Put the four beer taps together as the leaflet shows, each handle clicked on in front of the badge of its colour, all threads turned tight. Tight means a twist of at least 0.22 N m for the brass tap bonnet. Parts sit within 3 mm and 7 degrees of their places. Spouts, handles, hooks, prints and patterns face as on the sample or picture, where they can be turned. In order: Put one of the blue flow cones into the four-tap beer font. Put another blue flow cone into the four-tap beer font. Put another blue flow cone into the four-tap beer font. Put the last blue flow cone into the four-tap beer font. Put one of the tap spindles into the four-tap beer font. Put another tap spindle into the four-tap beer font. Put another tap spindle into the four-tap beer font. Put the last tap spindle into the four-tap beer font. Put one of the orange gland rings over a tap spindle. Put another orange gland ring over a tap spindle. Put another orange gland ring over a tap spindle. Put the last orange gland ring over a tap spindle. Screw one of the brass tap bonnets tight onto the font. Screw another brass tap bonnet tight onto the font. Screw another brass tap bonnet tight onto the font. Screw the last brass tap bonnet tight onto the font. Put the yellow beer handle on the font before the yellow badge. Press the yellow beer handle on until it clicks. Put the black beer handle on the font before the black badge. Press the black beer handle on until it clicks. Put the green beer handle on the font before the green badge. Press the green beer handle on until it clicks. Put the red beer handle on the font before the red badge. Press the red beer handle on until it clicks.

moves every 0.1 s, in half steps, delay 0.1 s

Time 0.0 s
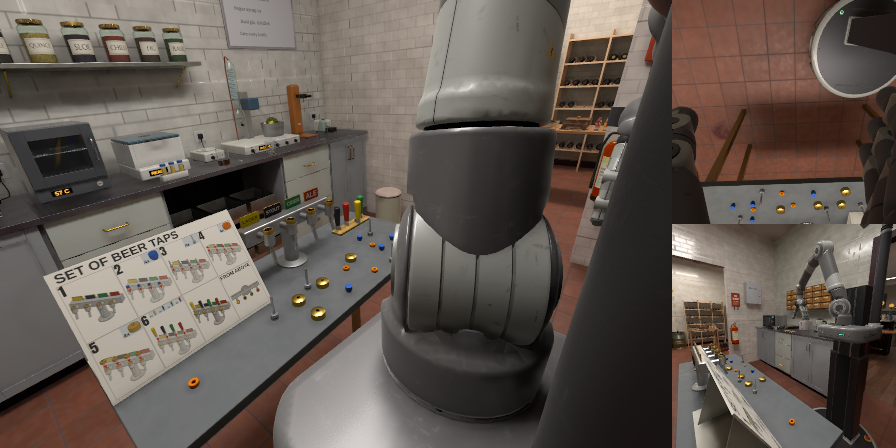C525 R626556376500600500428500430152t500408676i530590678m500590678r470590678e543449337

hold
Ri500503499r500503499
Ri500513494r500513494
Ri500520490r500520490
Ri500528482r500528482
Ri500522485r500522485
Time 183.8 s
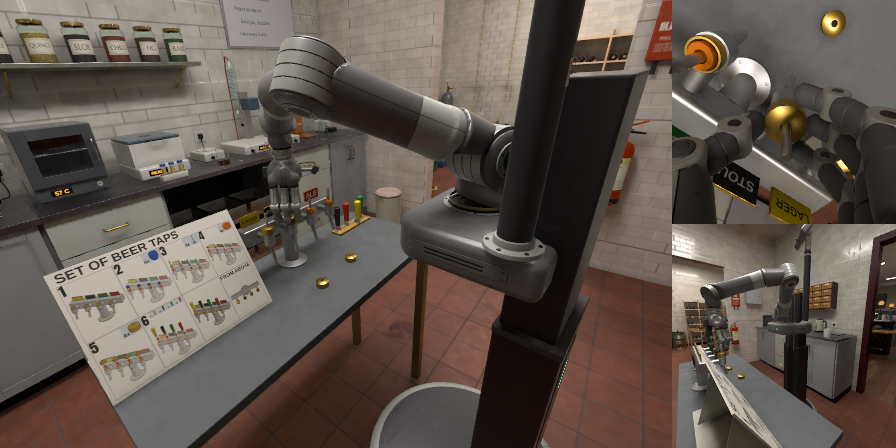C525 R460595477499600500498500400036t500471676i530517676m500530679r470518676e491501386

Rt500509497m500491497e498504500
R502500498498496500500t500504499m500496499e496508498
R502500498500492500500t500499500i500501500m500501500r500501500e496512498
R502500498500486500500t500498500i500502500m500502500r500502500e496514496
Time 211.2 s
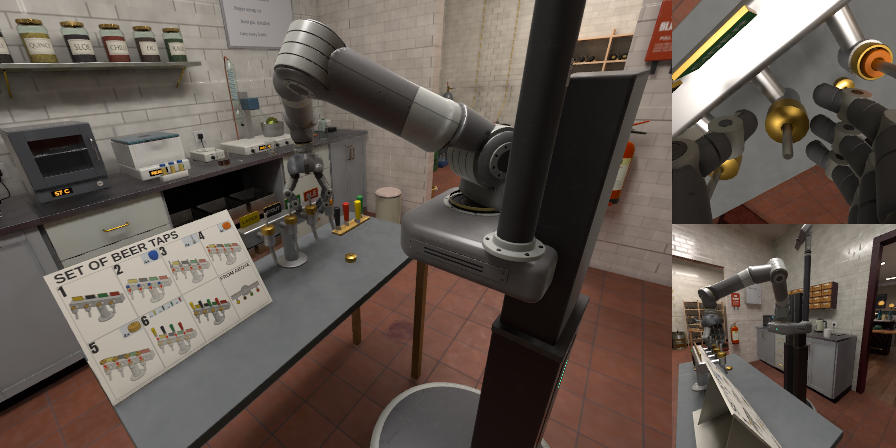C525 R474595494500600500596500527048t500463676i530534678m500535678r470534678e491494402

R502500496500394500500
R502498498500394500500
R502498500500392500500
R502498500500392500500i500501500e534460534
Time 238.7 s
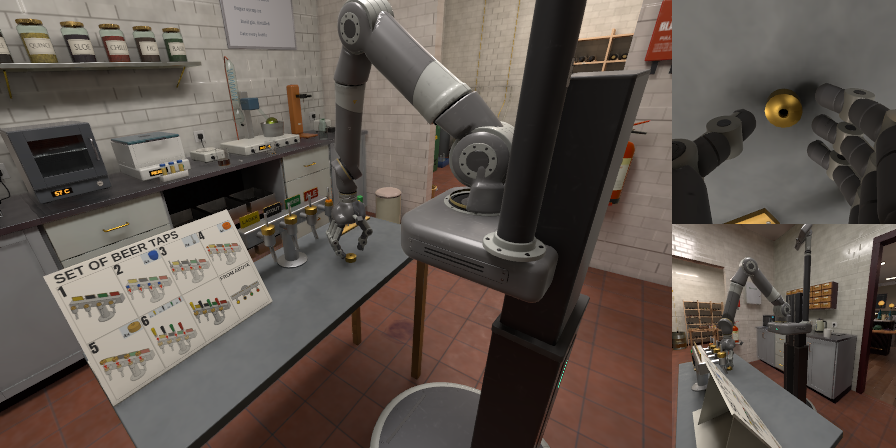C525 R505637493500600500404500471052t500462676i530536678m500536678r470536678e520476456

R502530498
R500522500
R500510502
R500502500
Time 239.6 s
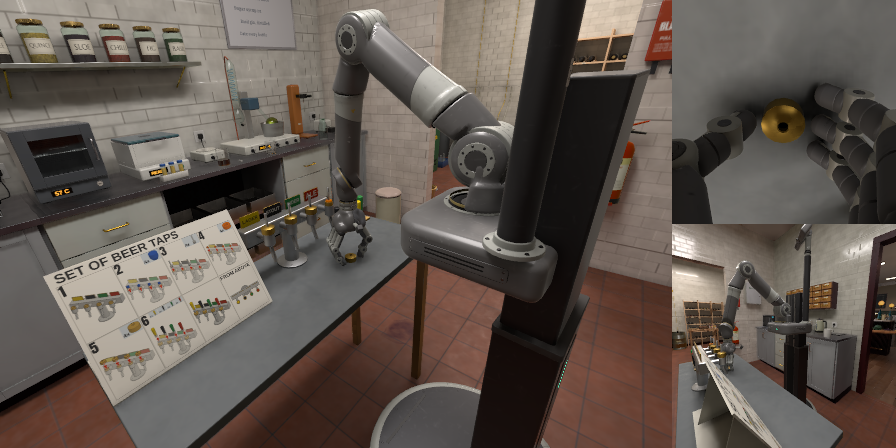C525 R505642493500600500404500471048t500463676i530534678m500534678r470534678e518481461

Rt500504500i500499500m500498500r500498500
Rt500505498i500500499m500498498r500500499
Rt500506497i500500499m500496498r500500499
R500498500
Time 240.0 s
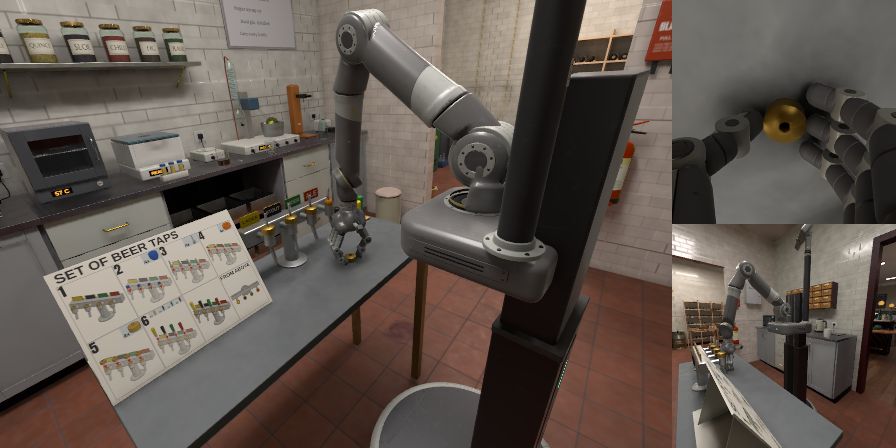C525 R505642493500600500404500471038t500470676i530528678m500531678r470527678e518481461

R500486500t500506499i500497500m500492499r500497500
R502468500
R500440500500498500500r500498500
R500420500500492500500t500506499i500498500m500491498
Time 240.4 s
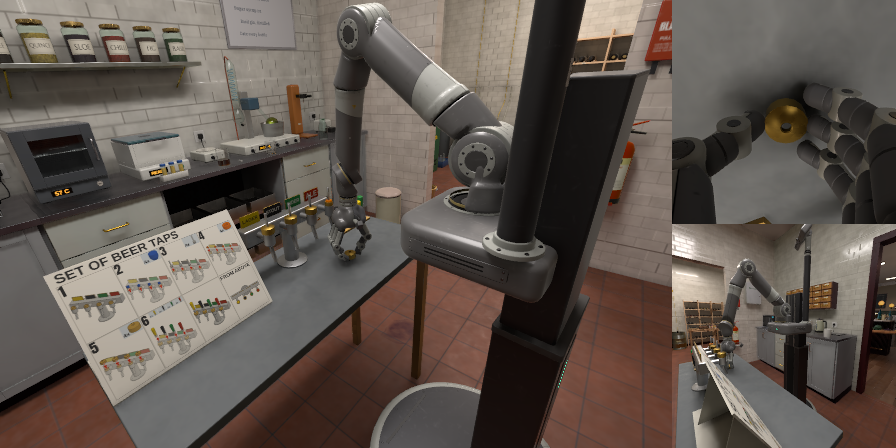C525 R506637493499600501404500471037t500471676i530525677m500531679r470525677e519478459

R500420500500480500500m500490498r500498500
R500432502500470498500e524460461
R500442504500464498500e522468467
R498448504500464498500
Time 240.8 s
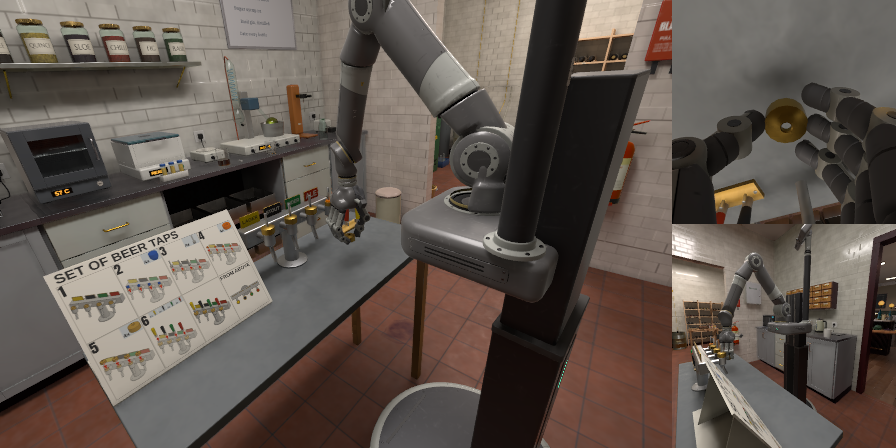C525 R506621493499600501411500455036t500471676i530524677m500531679r470523677e526467449

R496448506500464500500t500507498i500499500
R495448510500464500500
R495448510500464498500
R494448508500464498500
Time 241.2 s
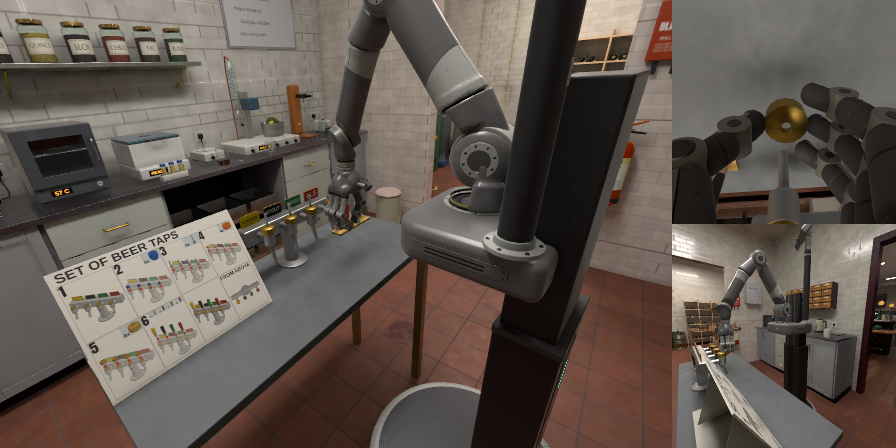C525 R505609495499600501427500432036t500471676i530523677m500531679r470523677e533460444

R494448508500464500500
R496448508498464500500
R496448508498464500500
R493448510500464500500
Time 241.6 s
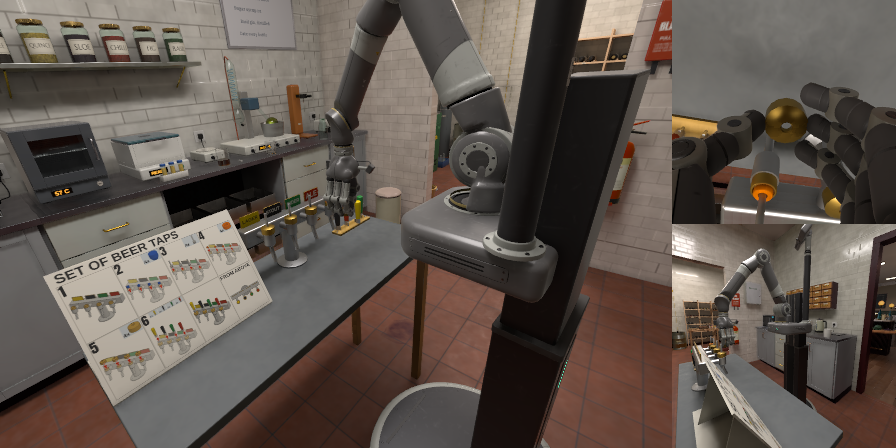C525 R504597496499600500449500414036t500471676i530523677m500531679r470523677e540456441

R491448509500464498500
R489450509500464498500
R487450515500464500500
R485452517500464500500
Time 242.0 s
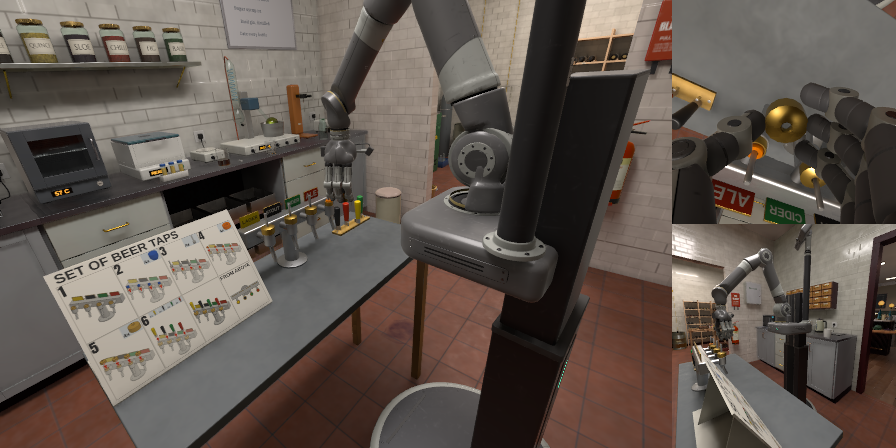C525 R502586499500600501476501403036t500471676i530523677m500531679r470523677e546452438

R479458521500464500500
R472464526500466500500
R462474538500472500500
R455484543500480500500
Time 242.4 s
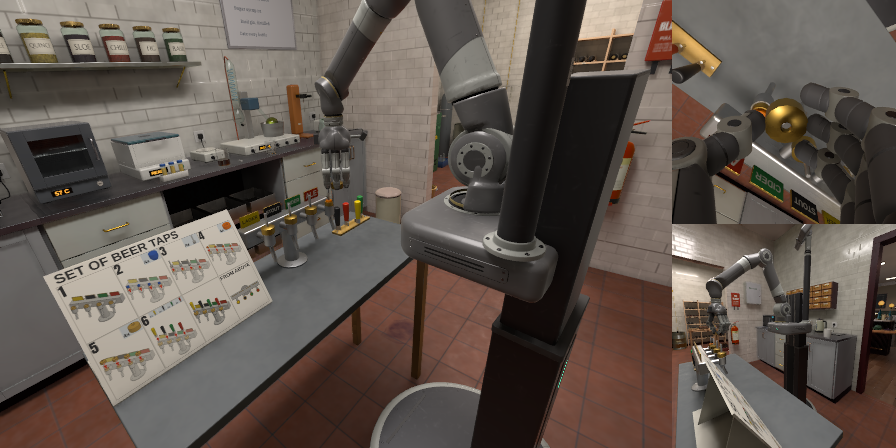C525 R496577504499600501503501400036t500471676i530523677m500531679r470522677e547452438

R462500536500490500500m500489497e466520524
R477512523
R489510509
hold
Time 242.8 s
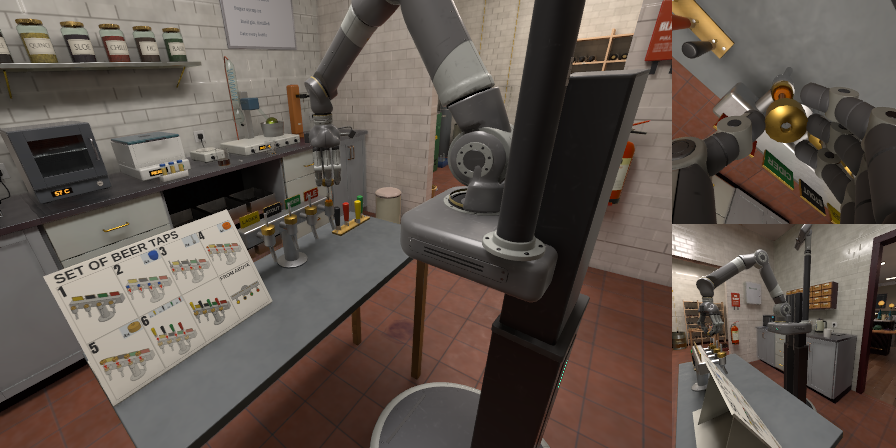C525 R489577511500600500510500400036t500471676i530523677m500531679r470522677e541456444

hold
hold
R500516500
R500532502
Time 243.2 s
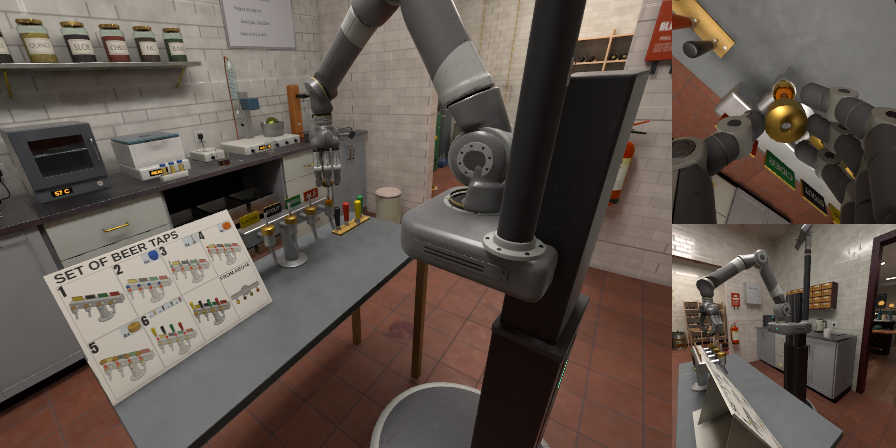C525 R489578511499600501509501400036t500471676i530523677m500531679r470522677e541456444

R500534502
R500524500
R500518500
R500522500
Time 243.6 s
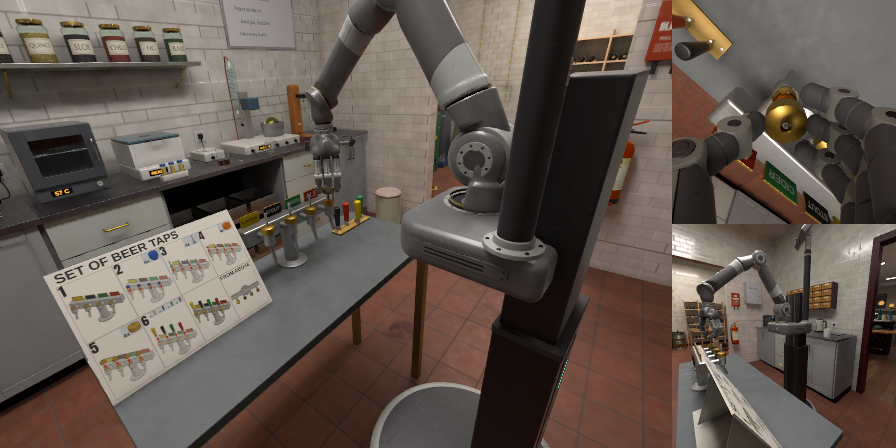C525 R489584511499600501509501400036t500471676i530523677m500531679r470522677e539458446

R500532500
R500538500
R500532500
R500522500
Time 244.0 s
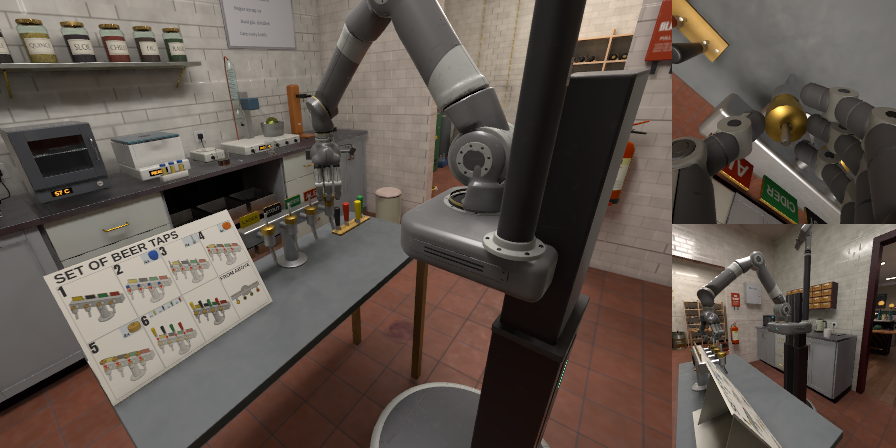C525 R489592511500600500509500400036t500471676i530523677m500531679r470522677e536460449

R500510500
hold
hold
R500500500500526500500t500510497i500499499m500489497r500498499
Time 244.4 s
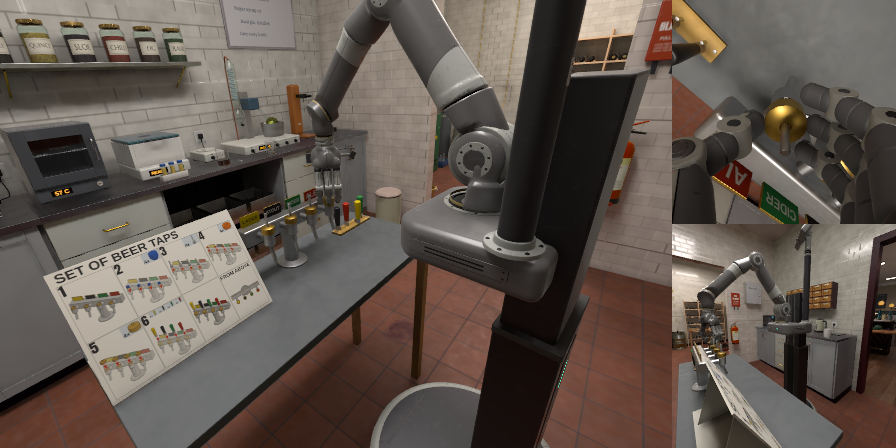C525 R489594511499600501509501400036t500471676i530523677m500530678r470522677e535462450

R502500500500556500500i500498499
R502500498500580500500m500488497
R502500498500596500500i500499500e473504476
R502500498500604500500
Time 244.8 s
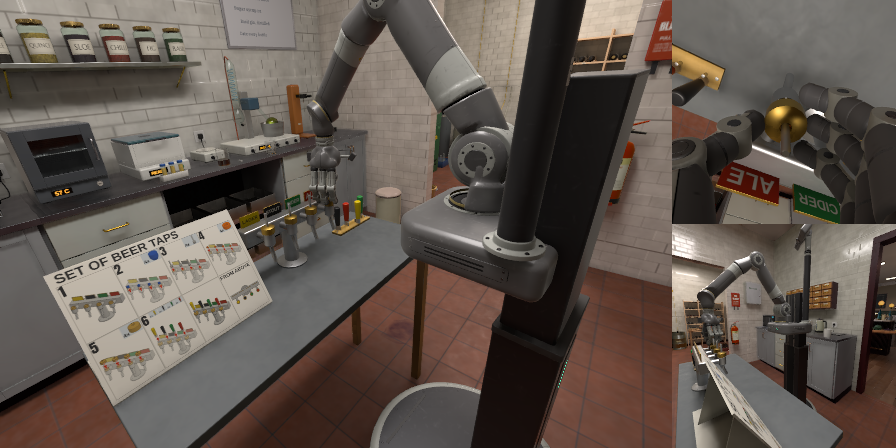C525 R489594511499600500462500407036t500471676i530521676m500530678r470521676e533462449

R502500498500606500500
R502500498500604500500
R502500496500604500500e472508472
R502500496500604500500
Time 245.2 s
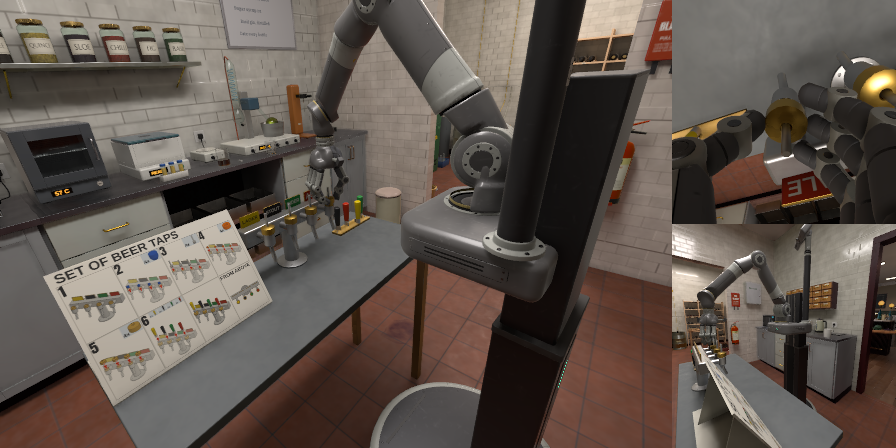C525 R489594511500600500407500463036t500471676i530521676m500530678r470521676e528463444

R502500496500604500500
R500500496500604500500
R500502498500606500500e464516472
R500502498500606500500
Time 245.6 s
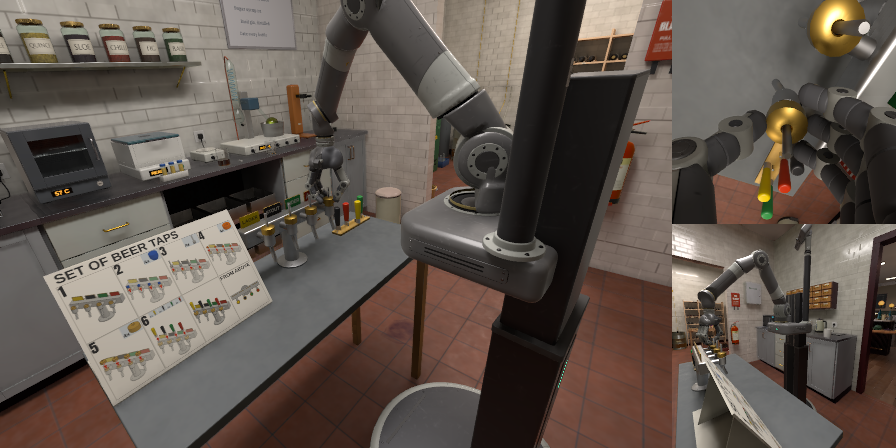C525 R489594510499600501409499542035t500473675i530521676m500531679r470521676e521465438

R500500498500604500500
R500500498500604502500e462524470
R500502498500604502500
R500500498500604500500
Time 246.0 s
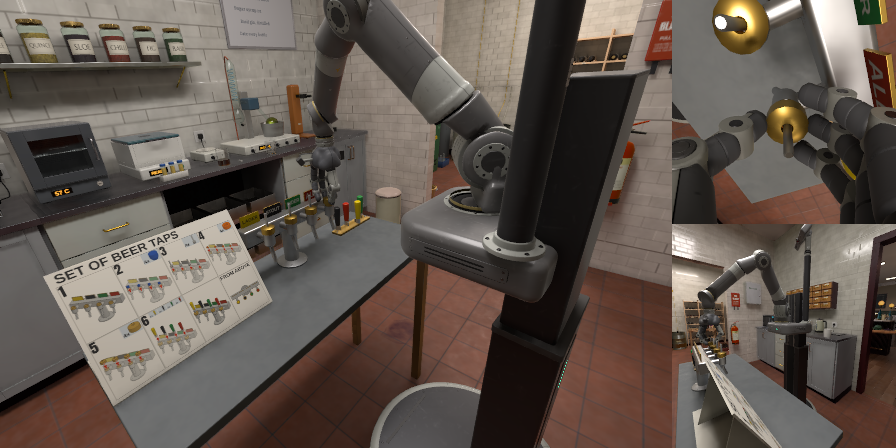C525 R489594510499600501468499595035t500473675i530521676m500531679r470521676e513469431

R500500500498604500500t500506498m500486496
R500502500498606500500e456540471
R500502500500606500500
R500500498500604500500
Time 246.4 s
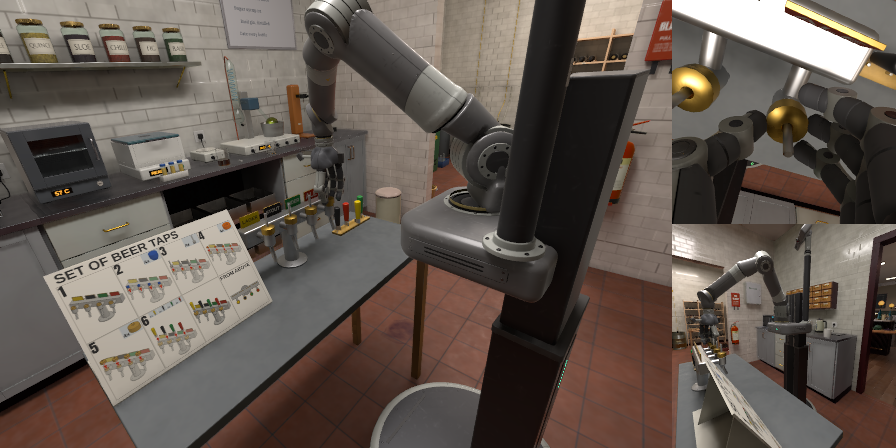C525 R489594510500600501547500588035t500473675i530521676m500531678r470521676e504477425

R500500498498604502500e458550473
R500502500498604502500
R500502500500604500500
R500500500500604500500
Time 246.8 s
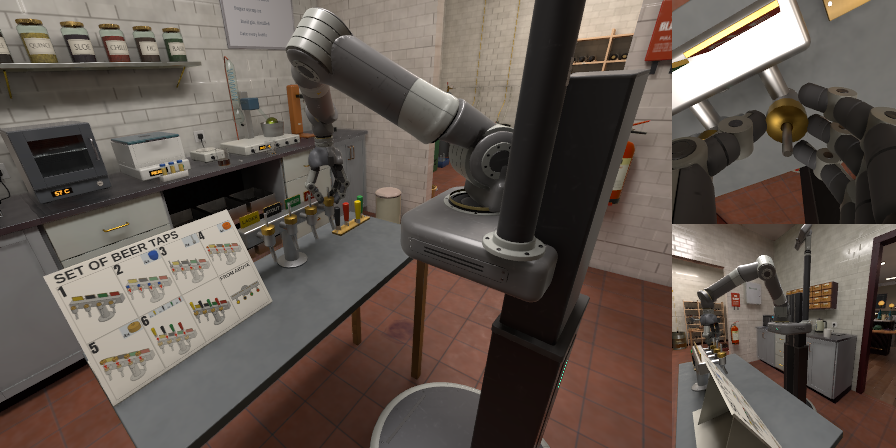C525 R488594511499600501596500527034t500473675i530521676m500530678r470521676e495488419

R502500500500606500500
R502502500498606502500
R502502500498604502500e471564488
R502500500500604500500
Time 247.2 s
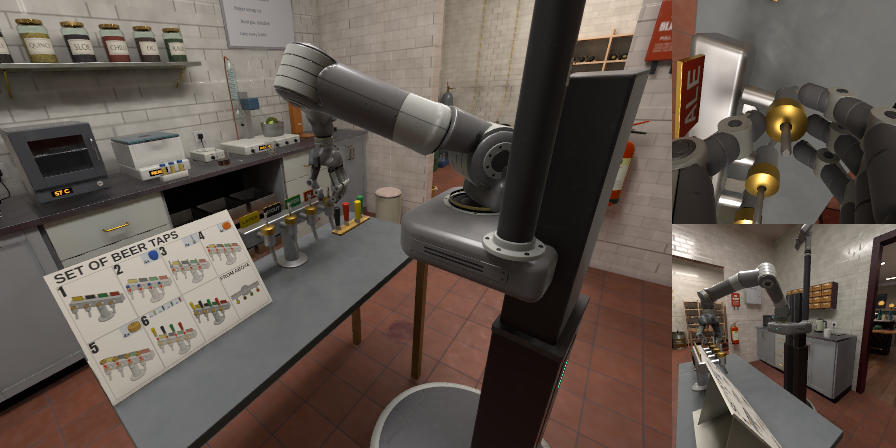C525 R489594511499600501585501448034t500472675i530521676m500530678r470521676e488500415

R502500500500604500500t500509498
R502500500500604502500
R502500500498604502500
R502502500498604500500
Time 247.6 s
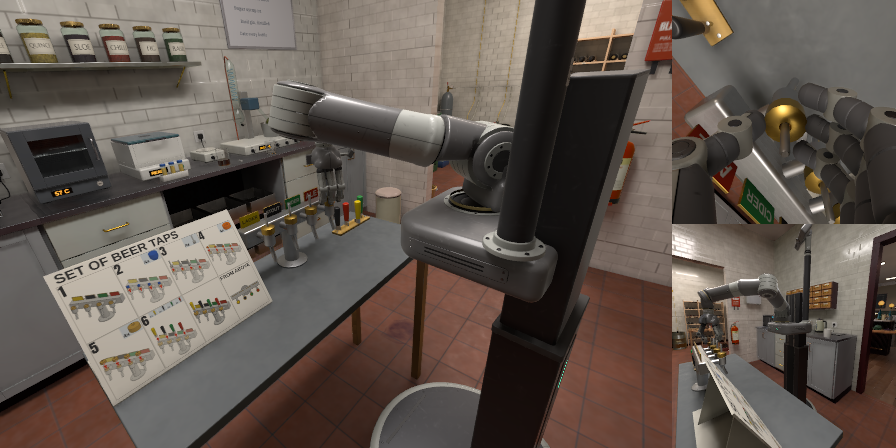C525 R489594511499600501521501402034t500472676i530521676m500529678r470521676e482515412

R502502500500598500500e488564503
R502500498500560500500
hold
hold
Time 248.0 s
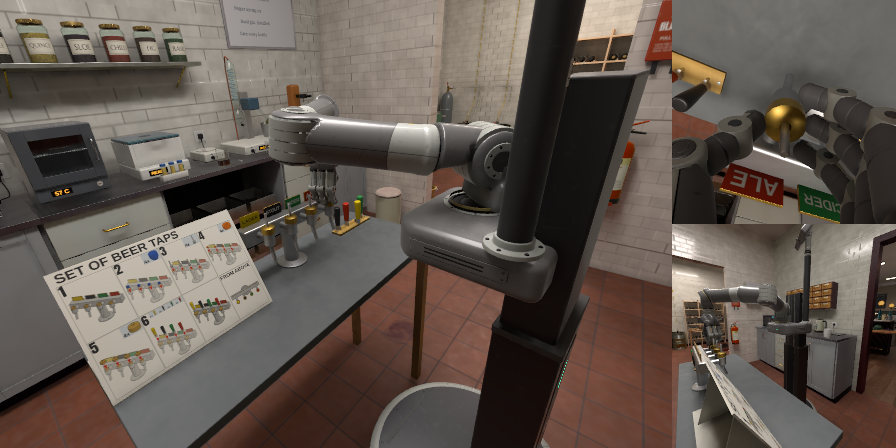C525 R489594511500600501465501406034t500472676i530521676m500529678r470521676e480527412

hold
Rt500505499m500494499
R502502500500494500500t500501500m500500501
R502502500500484500500t500498500i500502500m500501500r500502500
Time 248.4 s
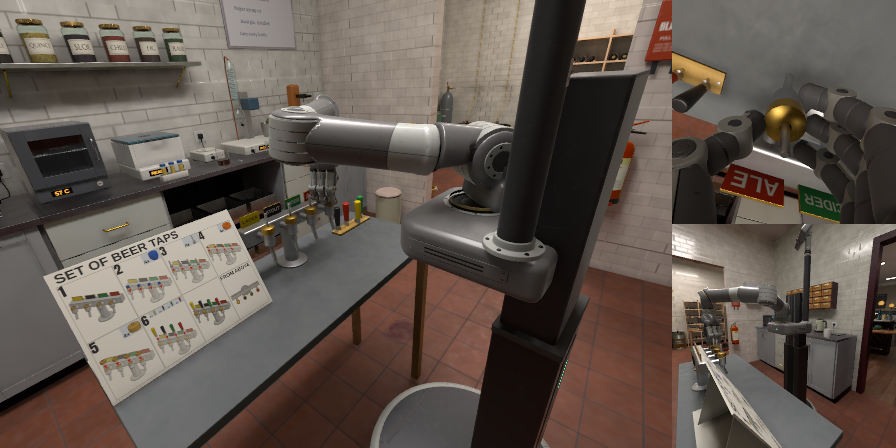C525 R489594511500600501466501406035t500471676i530521676m500530678r470521676e480527412

R500500500498472500500t500497500i500503500m500502500r500503500
R498500500498442500500t500496500i500505500m500503499r500505500
R498500500500408500500t500493500i500510501m500507500r500510501
R498498500502394500500t500493499i500510501m500506499r500510501e514442501
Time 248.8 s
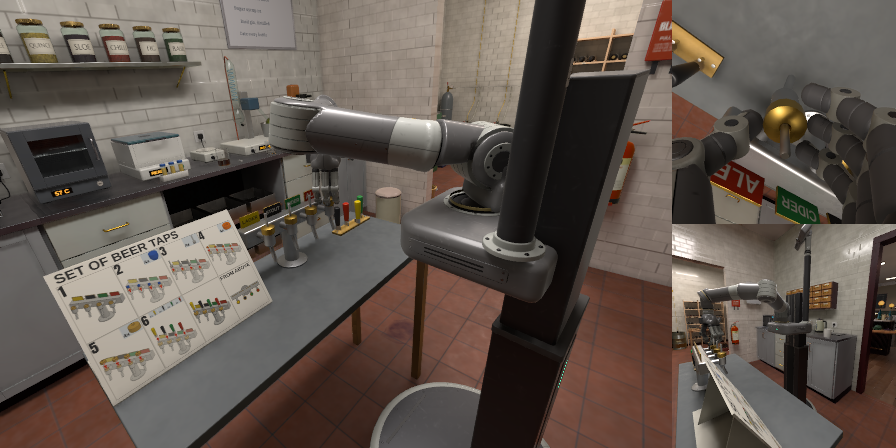C525 R489594511500600500500500400041t500468676i530524677m500533678r470524676e481521413

R498498500502392500500t500496500i500508501m500502500r500508501
R498500500500392498500m500498500
R500500498500392498500
R500498498502392500500r500502501
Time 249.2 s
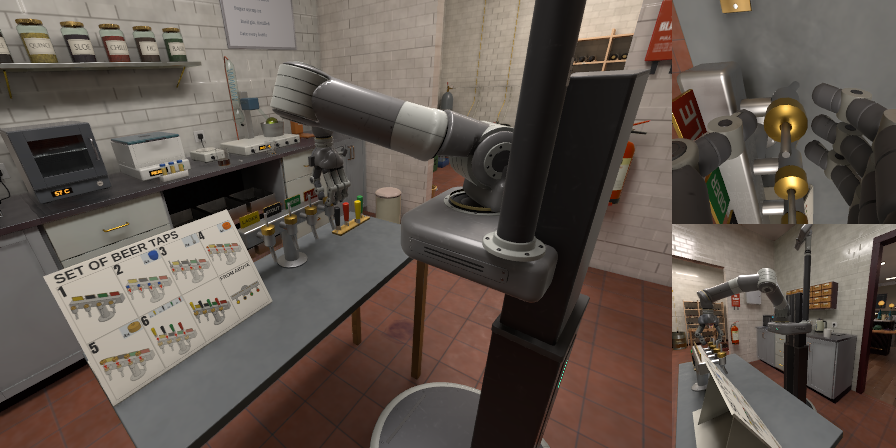C525 R489594511500600500575500434049t500463676i530533678m500536678r470533678e485507414

R500498498502394500500
R500498498500394498500i500501501e529444514
R500500498500392498500
R500500498500392500500i500501500
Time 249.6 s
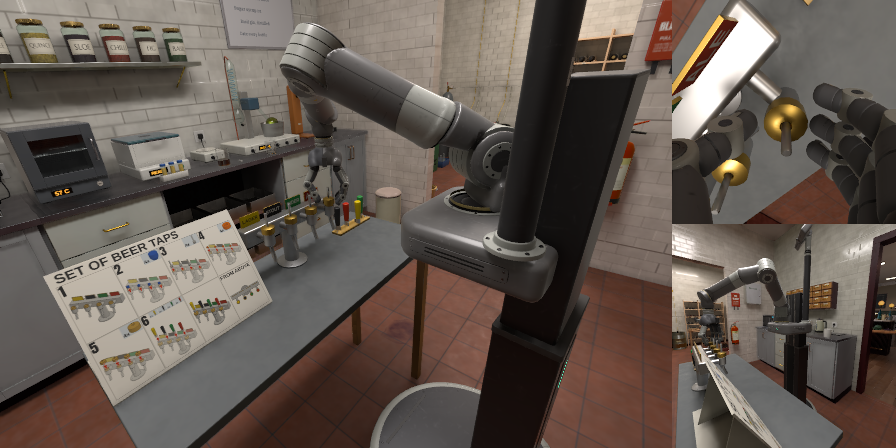C525 R488594511500600501599500511048t500463676i530534678m500534678r470535678e491493417

R502498496500392500500
R502498498500394500500e539452522
R500500498500394500500
R502500498500392498500
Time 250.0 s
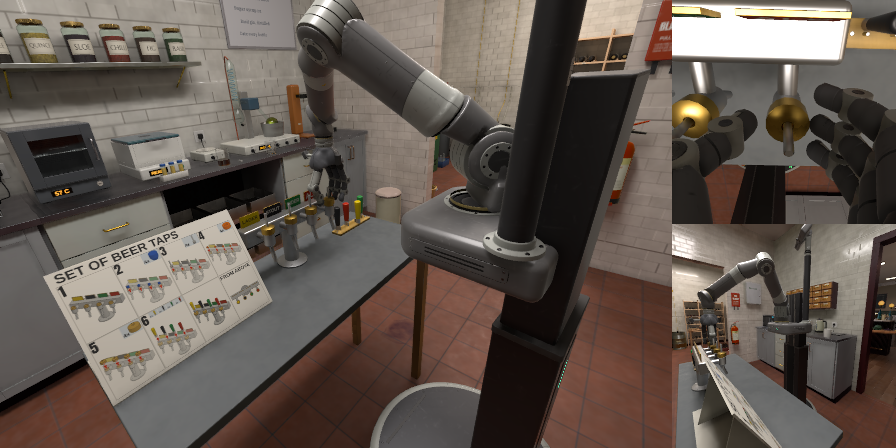C525 R489594510499600501559500581048t500463676i530535678m500534678r470535678e500481422

R504498500500392498500
R504498500500394500500e540466528
R502500500500394500500
R502500500500392500500
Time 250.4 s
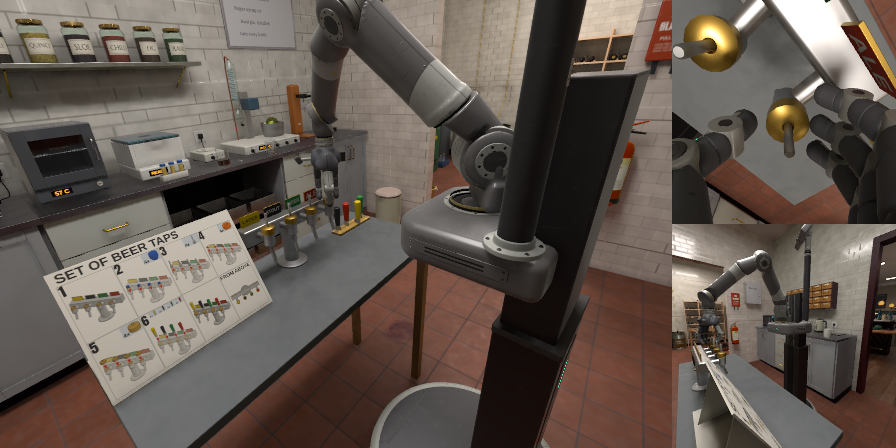C525 R489594510500600501479499598048t500463676i530535678m500534678r470535678e509472429

R502500502500392500500
R504500502500394500500e532482526
R502500502500394498500
R500500500500392498500
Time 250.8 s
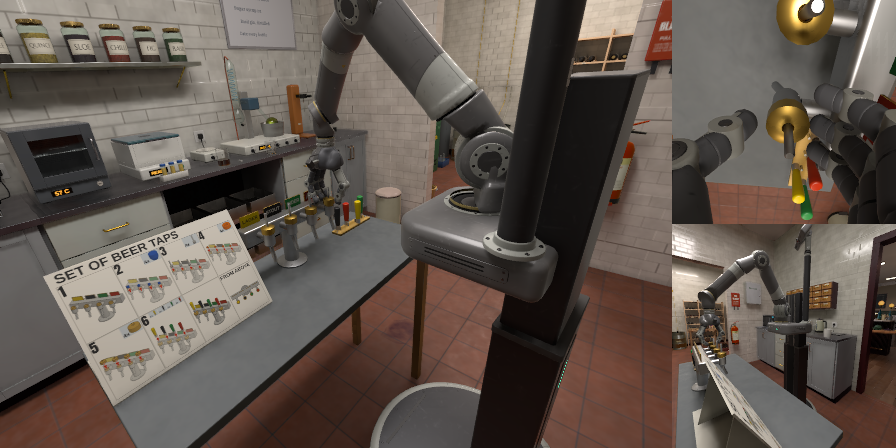C525 R490594510499600500413499550048t500463676i530535678m500534678r470535678e518467435

R500500502500392500500
R502498504500394500500
R500498502500394500500e527492522
R498500502500392500500
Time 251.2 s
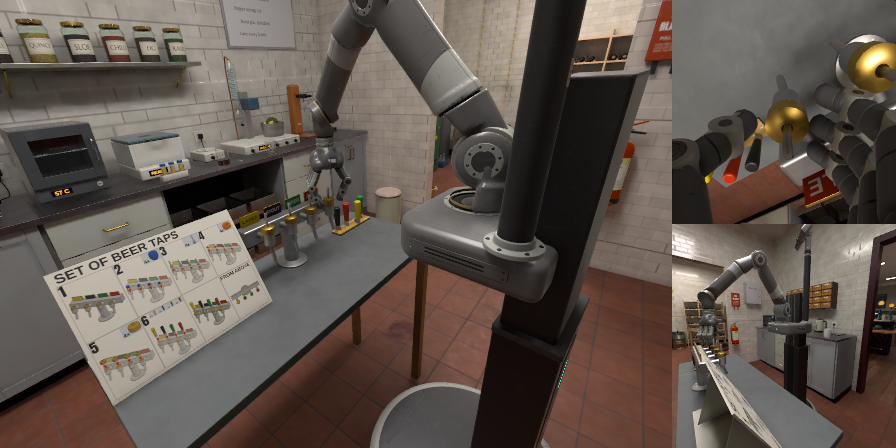C525 R490594511500600501405500469048t500463676i530535678m500534678r470535678e526464442

R498502502500392500500
R500500502500392500500
R500498502502392500500
R498498500502394500500e519496517
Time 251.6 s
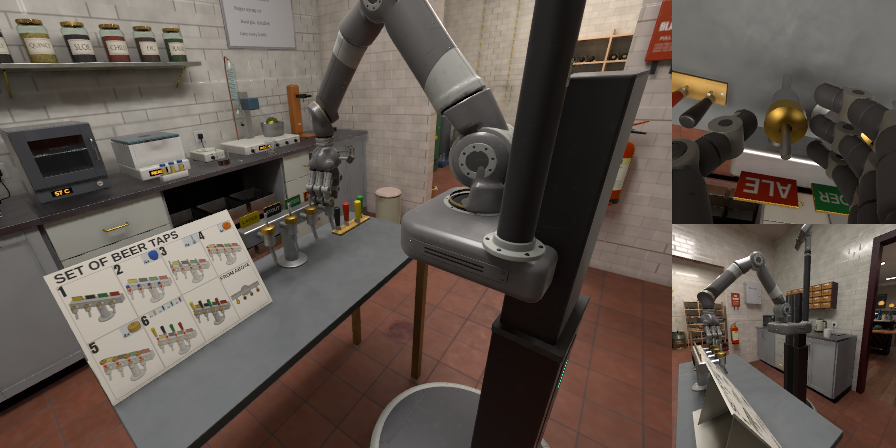C525 R489594511499600500460500409048t500463676i530535678m500534678r470535678e532462447

R498500500500400498500
R498502500500438498500
hold
hold
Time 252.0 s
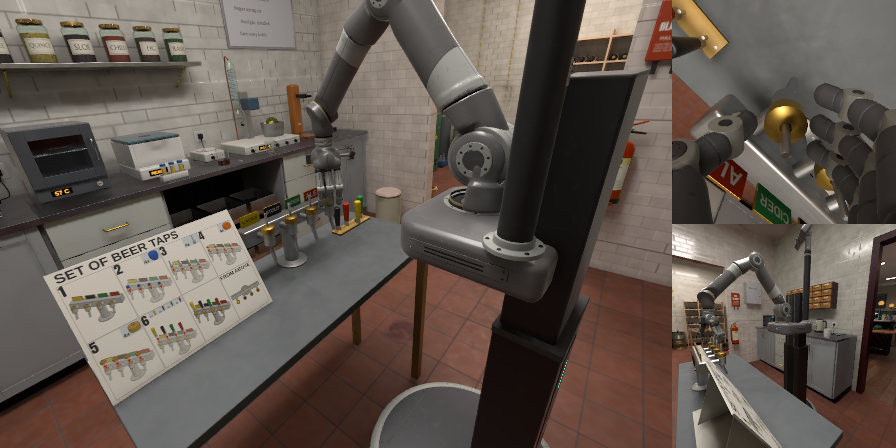C525 R489594511500600501517501401048t500463676i530535678m500534678r470535678e535462451

hold
Rt500509500i500492500m500491500r500491500
Rt500502499i500499500m500499499r500498499
Rt500506499i500498500m500497499r500497499
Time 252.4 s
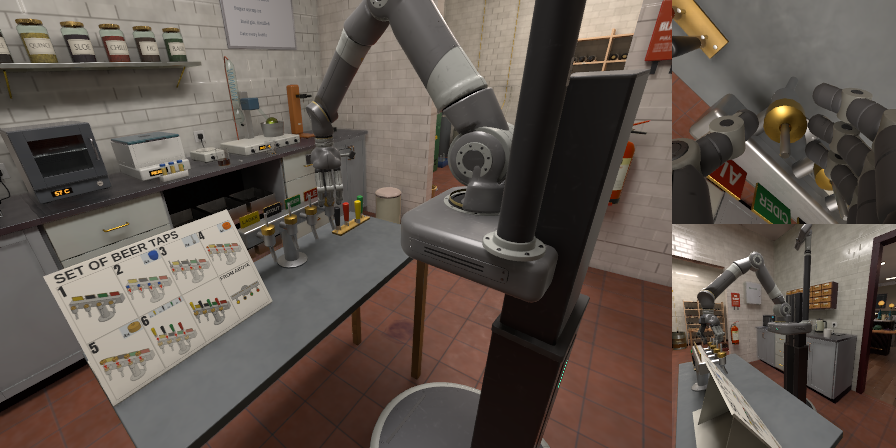C525 R489594511500600501516501401042t500466676i530532678m500531678r470531679e535462451

Rt500505500i500495500m500499500r500494500
Rt500504500i500495500m500501500r500496500
Rt500504500r500496500
Rt500499500i500495500m500501500r500496500
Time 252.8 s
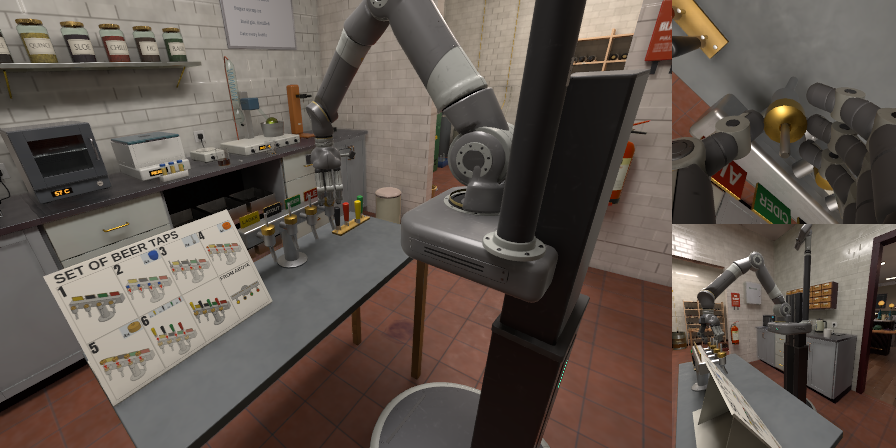C525 R489594511500600501516501401038t500470676i530528678m500531678r470527678e535462451

Rt500504499i500499500m500497500r500498500
Rt500508498i500497499m500494499r500497499
Rt500512497i500497499m500493499r500496499
R500500500500514500500
R502500498500540502500t500511497i500497499m500492498r500496499
R502500498500568502500i500497499m500491498r500497499
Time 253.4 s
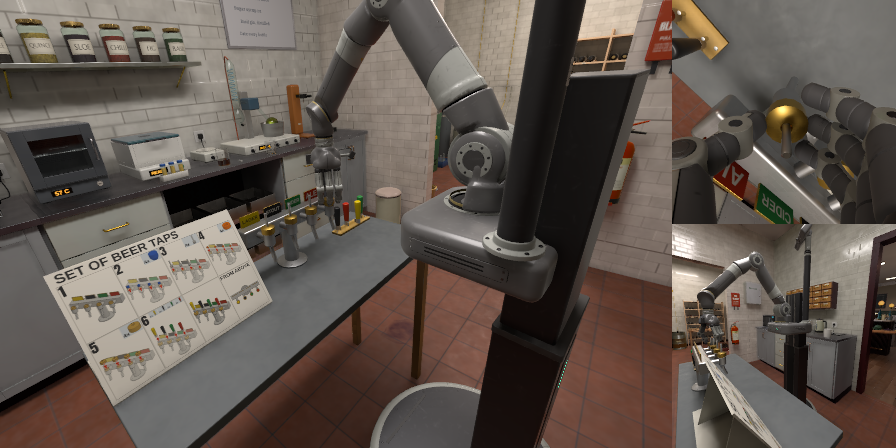C525 R489594512500600501512501401035t500473675i530523677m500531678r470522677e535462450

R502500496498590500500
R502500496498602500500e473504476
R502500496500608500500t500510497m500490498r500499500
R502500494500608500500
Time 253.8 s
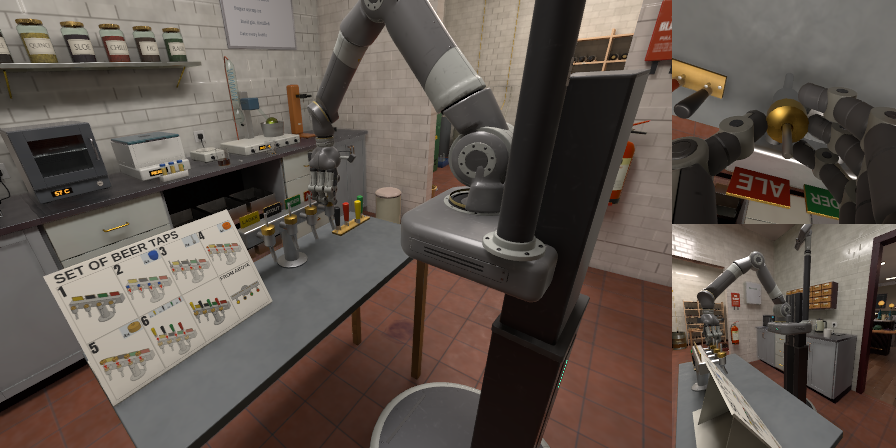C525 R489594512499600500451500413034t500473675i530521676m500531678r470519676e531462447

R500500496500608500500i500499500
R500500496500608500500r500499500e470508472
R500500494500608502500t500510497
R498500496500606502500
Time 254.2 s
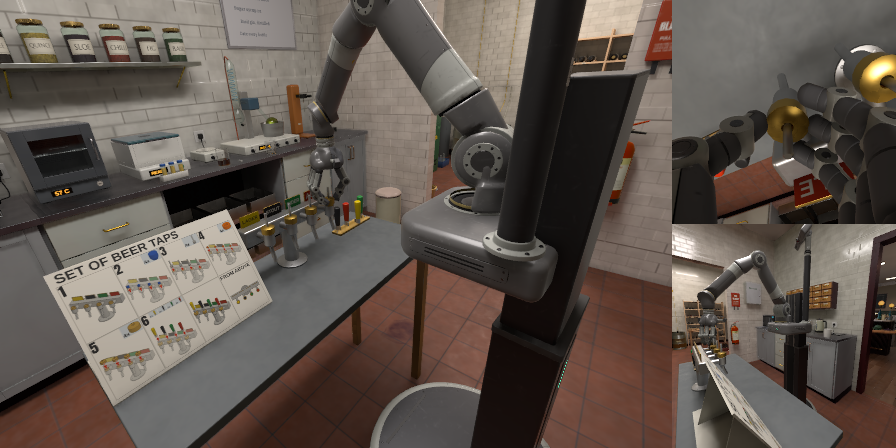C525 R490594511500600501403500477034t500474675i530520676m500531678r470519676e525464442

R498500496498606500500e466514472
R498500496498606500500
R498500496500606500500
R498500498500606500500e462522468
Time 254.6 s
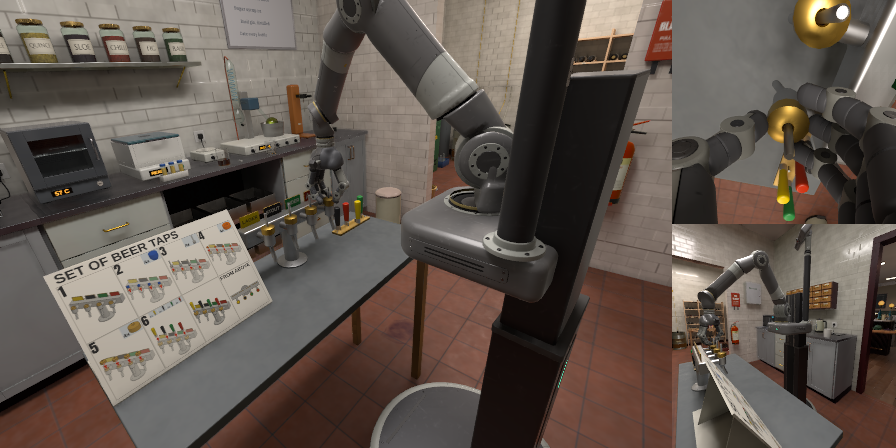C525 R490594510500600500417500556034t500474675i530520676m500532679r470518676e519466436

R498500498500606500500i500499500m500488497
R496500500500604500500
R498500500500604502500e458530469
R498500500500606502500
